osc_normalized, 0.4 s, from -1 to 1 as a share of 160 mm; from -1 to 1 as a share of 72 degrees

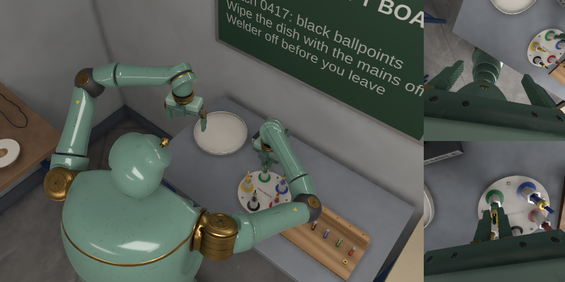R 509 -273 955, 0 1 -100, -34 -94 -1, 13. L 412 -1 1200, 0 0 -100, 0 -100 0, 110. Base. Camera -318 -401 2166, 56 24 -79, 36 -93 -3

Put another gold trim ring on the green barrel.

[-0.004, -0.001, 0.004, 0.000, 0.000, 0.000, 0.56, 0.000, 0.000, 0.000, 0.000, 0.000, 0.000, -1.00, 0.000, 0.000, 0.000]
